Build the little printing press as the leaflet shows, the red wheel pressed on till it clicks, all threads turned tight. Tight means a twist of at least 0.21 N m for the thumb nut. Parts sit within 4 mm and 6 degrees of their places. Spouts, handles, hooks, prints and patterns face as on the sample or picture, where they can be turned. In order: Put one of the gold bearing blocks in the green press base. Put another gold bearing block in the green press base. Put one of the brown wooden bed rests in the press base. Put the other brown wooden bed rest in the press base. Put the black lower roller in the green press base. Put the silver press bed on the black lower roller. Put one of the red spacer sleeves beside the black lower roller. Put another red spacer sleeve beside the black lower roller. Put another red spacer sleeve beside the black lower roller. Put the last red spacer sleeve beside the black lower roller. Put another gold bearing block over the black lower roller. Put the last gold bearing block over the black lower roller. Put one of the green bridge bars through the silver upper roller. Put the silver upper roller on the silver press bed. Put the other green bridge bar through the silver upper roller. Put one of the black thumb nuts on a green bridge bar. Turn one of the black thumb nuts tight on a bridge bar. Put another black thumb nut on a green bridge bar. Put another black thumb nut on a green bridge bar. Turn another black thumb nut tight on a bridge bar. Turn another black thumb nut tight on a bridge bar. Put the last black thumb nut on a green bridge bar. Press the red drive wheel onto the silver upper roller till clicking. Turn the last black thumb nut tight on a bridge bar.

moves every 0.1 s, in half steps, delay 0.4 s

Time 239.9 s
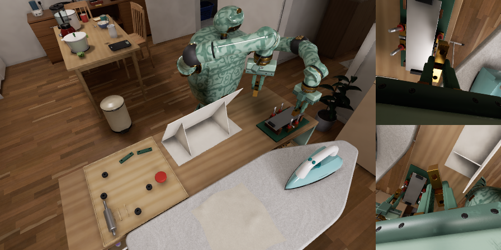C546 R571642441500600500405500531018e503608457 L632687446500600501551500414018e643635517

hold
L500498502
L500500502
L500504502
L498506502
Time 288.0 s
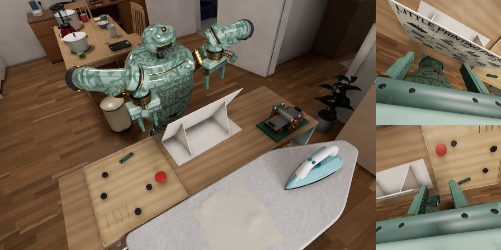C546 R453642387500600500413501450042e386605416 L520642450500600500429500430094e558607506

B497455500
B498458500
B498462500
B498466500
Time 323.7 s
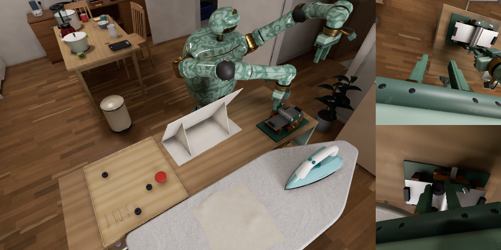C546 R612697468500600501563499578025e540632463 L659642488500600500413500450042e652609558

R498500502500610500500
R498500502500608500500
R498500502500606500500
R498500502500606500500
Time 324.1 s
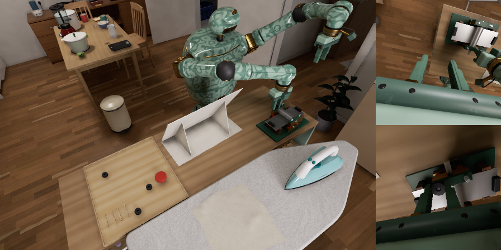C546 R612697468500600501594500534025e540632463 L659643488500600500413500450042e652609558

R498500502500606500500
R498500502500606502500
R498500502500606502500
R498500502498608500500
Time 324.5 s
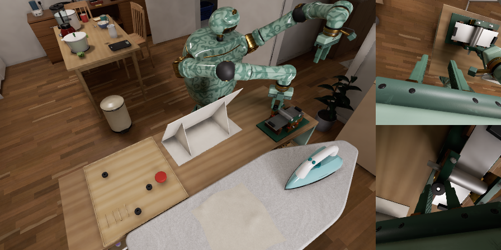C546 R612697468500600501590500457025e540632463 L659643488500600500413500450042e652609558

R498500502498608502500
R498500502500608502500
R498500502500606500500
R498500502500608502500
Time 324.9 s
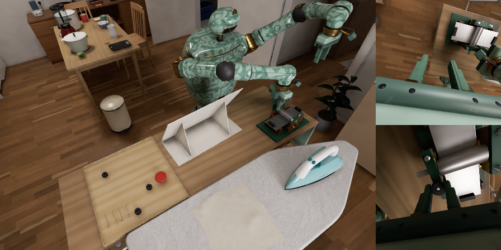C546 R612697468500600501533501406025e540633463 L659642488500600500413500450042e652609558

R498500502500606502500
R498500502500606502500
R498500502500608502500
R498500502498608502500
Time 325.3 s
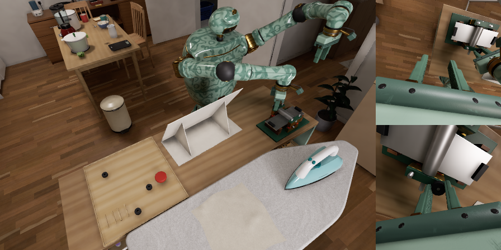C546 R612697468500600501457501410025e540633462 L659642488500600500413500450042e652609558

R498500502500606502500
R498500502500608502500
R498500502500608502500
R498498502500608502500
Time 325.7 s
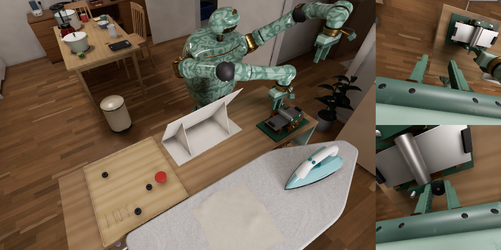C546 R612697468501600501403501477025e540633462 L659642488500600500413500450042e652609558

R498498502500608502500
R498498502500608502500
R498498502500606502500
R498498502500604502500
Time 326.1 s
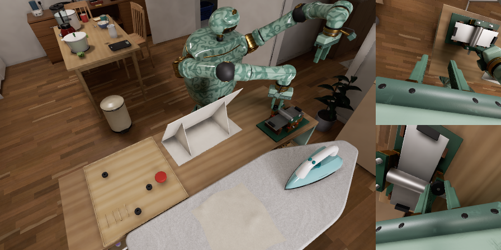C546 R612697468500600501410500543025e540633462 L659642488500600500413500450042e652609558

R498498502500580502500
R498498502500550500500
R498498502500524500500
R498498502500508500500
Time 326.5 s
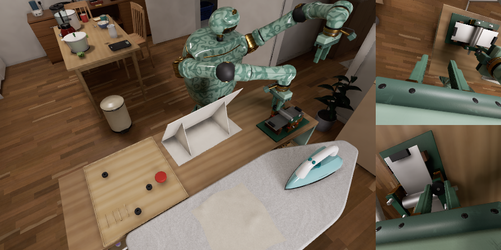C546 R612697468500600501467499594025e540633462 L659642488500600500413500450042e652609558

hold
hold
R500498502500488500512
R498498502500472500500
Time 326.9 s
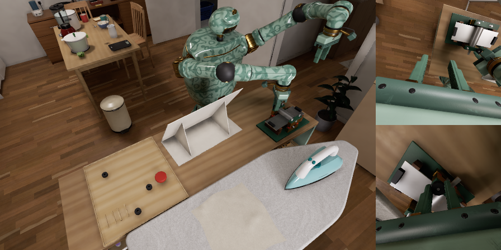C546 R612697468500600501509499600025e540633462 L659643488500600500413500450042e652609558

R498498500500440500500
R500500500500410500500
R500500500500396500500
R500498500500392500500
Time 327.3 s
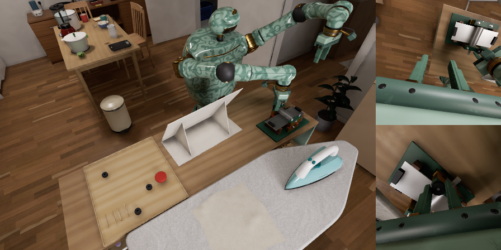C546 R612697468500600501503499600037e540633462 L659642488500600500413500450042e652609558

R498498500500392500500
R498500500500394500500
R500500500500394500500
R500498500500394500500
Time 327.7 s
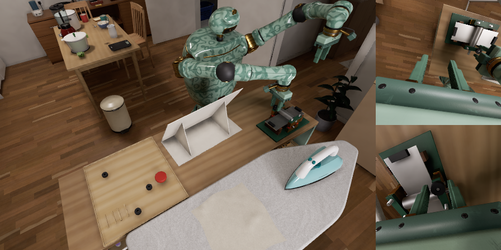C546 R612697468500600501451499587037e540633462 L659643488500600500413500450042e652609558

R500498502500394500500
R498498502500392500500
R498498502500392498500
R500498500502392498500
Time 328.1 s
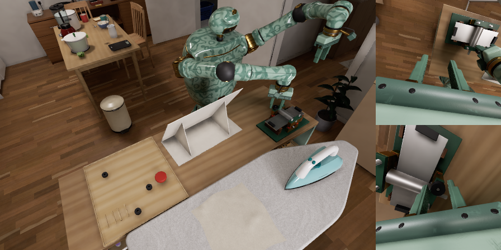C546 R612697468500600501404499526037e540633463 L659642488500600500413500450042e652609558

R500498500502392500500
R500500502500392500500
R500500502500394500500
R498498500500394500500
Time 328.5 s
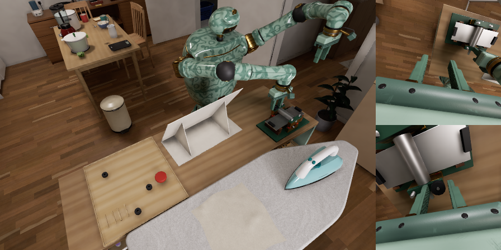C546 R612697468500600501418501442037e540633462 L659642488500600500413500450042e652609558

R498498500500392500500
R500498500500392498500
R500500502500392500500
R498500502500394500500
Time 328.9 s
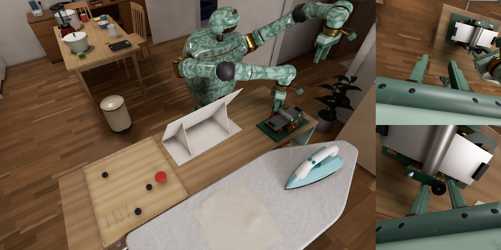C546 R612697468500600501474501403037e540633463 L659642488500600500413500450042e652609558

R498498502502394500500
R500498500502394500500
R500498500500394500500
R498500500500392500500
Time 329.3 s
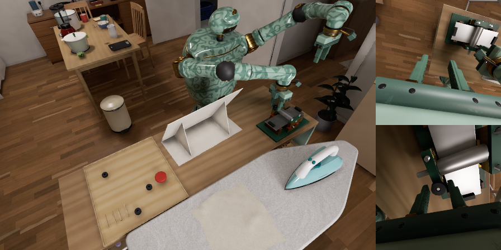C546 R612697468500600501559501419037e540632463 L659642488500600500413500450042e652609558

R498498500500392500500
R500500502500394500500
R500498502500394500500
R498498500502398500500
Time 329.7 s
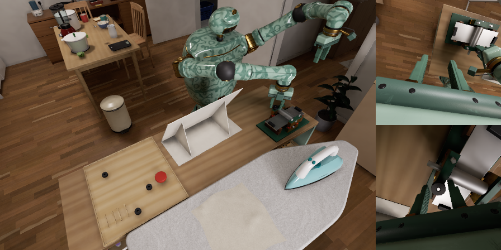C546 R612697468500600501597501474037e540632463 L659642488500600500413500450042e652609558

R498500500502422500500
R500502500500452500463
R500500502500486500500
R500500500500520500500
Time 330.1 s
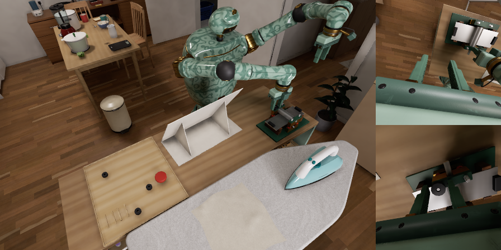C546 R612697468500600501586500551037e540632463 L659642488500600500413500450042e652609558

R500500500500560500500
R500500500498590500500
R500498500498604500500
R498498500498606500500
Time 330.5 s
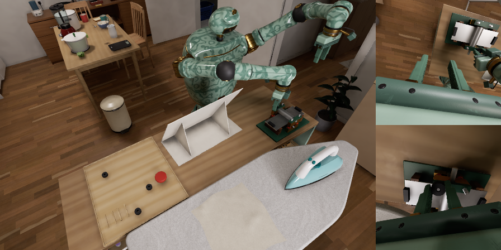C546 R612697468500600501561499579026e540632463 L659642488500600500413500450042e652609558

R498498500498606500500
R498498500500606502500
R498498500500608502500
R498498500498608502500
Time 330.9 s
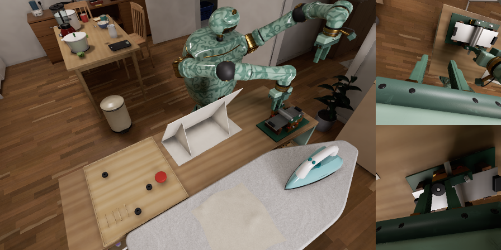C546 R612697468500600501594500533026e540633463 L659642488500600500413500450042e652609558

R498498500498608502500
R498498500500608500500
R498498502500606500500
R498498502500608500500
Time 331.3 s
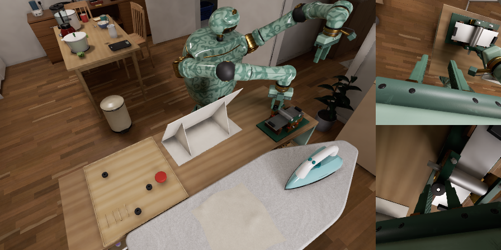C546 R612697468500600502586501449026e540633463 L659642488500600500413500450042e652609558

R498498502500608502500
R498498502500608502500
R498498502500608500500
R498498502500606500500
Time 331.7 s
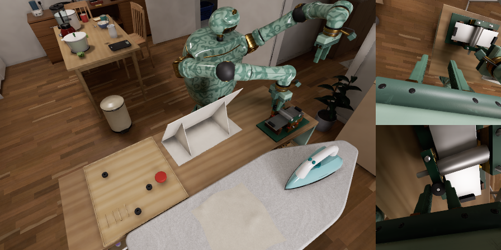C546 R612697468501600501534501406026e540633462 L659642488500600500413500450042e652609558

R498498502500608502500
R498498502500608502500
R498498502500608500500
R498498502498608500500
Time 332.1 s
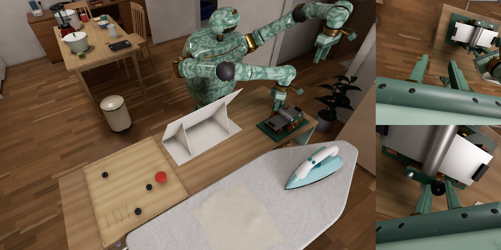C546 R612697468500600501457501410026e540633462 L659643488500600500413500450042e652609558

R498498502498606502500
R498498502500606502500
R498498502500608500500
R498498502500608500500
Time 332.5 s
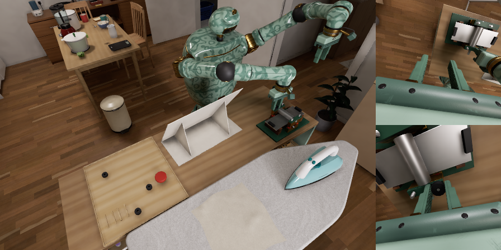C546 R612697468500600501403501477026e540633462 L659643488500600500413500450042e652609558

R498498502500608500500
R498498502500608500500
R500498502500608502500
R500498502500602502500
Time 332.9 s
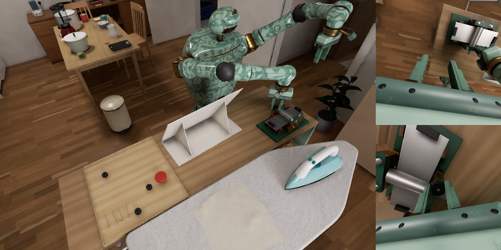C546 R612697468500600501410500544026e540633462 L659643488500600500413500450042e652609558

R500498502500580500500
R500498502500552500500e498508496
R498498502500526500500
hold
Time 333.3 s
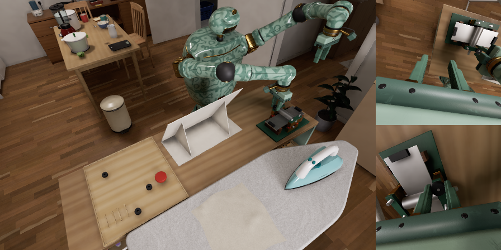C546 R612698468499600501477499597026e540633463 L659642488500600500413500450042e652609558

hold
hold
R500498502500488500511
R500498502500470500500
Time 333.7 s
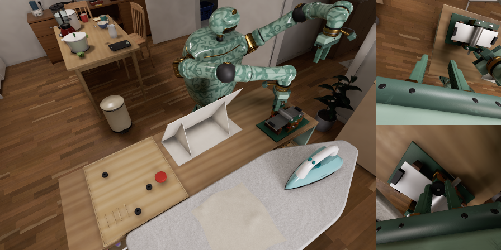C546 R612698468499600501510499600026e540634462 L659643488500600500413500450042e652609558

R500498502500436498500
R498498500500406498500
R498498500500390500500
R498498500500386500500
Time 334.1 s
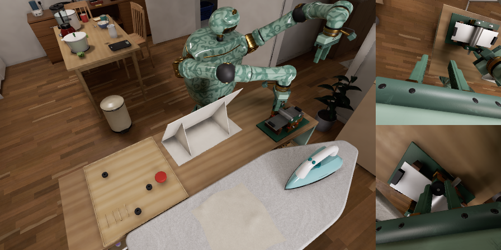C546 R612698468499600501507499600028e540634462 L659643488500600500413500450042e652609558

R500498502500386500500
R500498500500386500500
R500500500500388500500
R500500502502386500500
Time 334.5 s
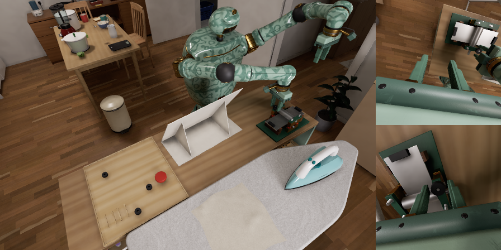C546 R612697468500600501449499586037e540634462 L659642488500600500413500450042e652609558

R498498502502386500500
R498498500500388500500
R500498500500388498500
R500500502500386498500
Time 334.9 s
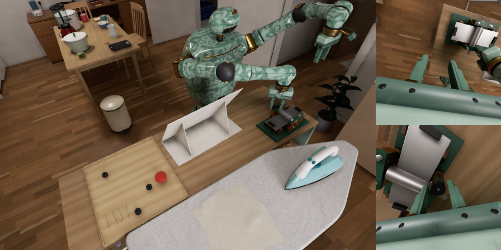C546 R612697468500600501400500509037e540634462 L659642488500600500413500450042e652609558

R500500500500386500500
R498498500500386500500
R498498500500388500500
R498498500502386500500
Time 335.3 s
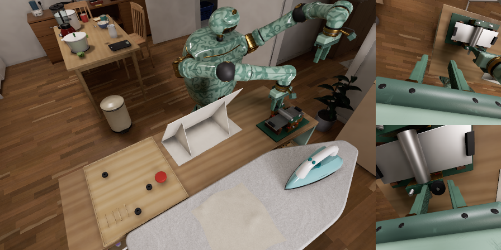C546 R612697468500600501419500441037e540633462 L659642488500600500413500450042e652609558

R500498502502386500500
R500498502500388500500
R500500500500388498500
R500500500502388500500
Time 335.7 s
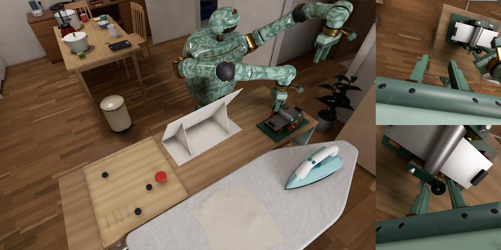C546 R612697468500600501490501401037e540633463 L659642488500600500413500450042e652609558

R498498502502386500500
R498498502500386500500
R500498500500386498500
R500500500500390500500
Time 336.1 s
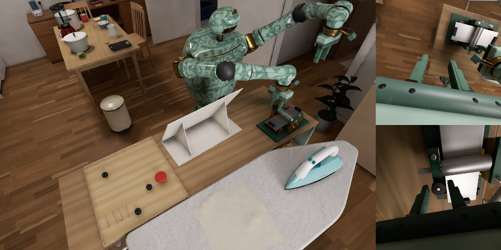C546 R612697468500600501566501425037e540633463 L659642488500600500413500450042e652609558

R498500502500418500500
R498500502500450500463
R500500500500488500500
R500500500500520500500
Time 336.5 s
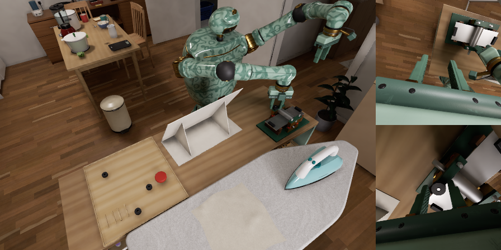C546 R612697468500600501600500509037e540633463 L659642488500600500413500450042e652609558

R498500500500560500500
R498500500500592500500
R498500500500608500500
R498500500500612500500
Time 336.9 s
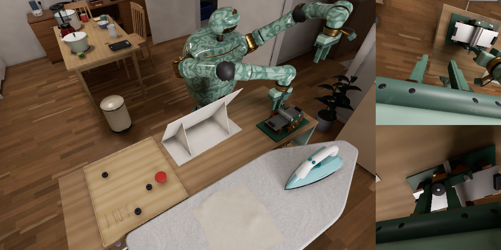C546 R612697468500600501592500538026e540633463 L659642488500600500413500450042e652609558

R498500500500612500500
R498500500500612502500
R498500500500612502500
R498500500500612500500
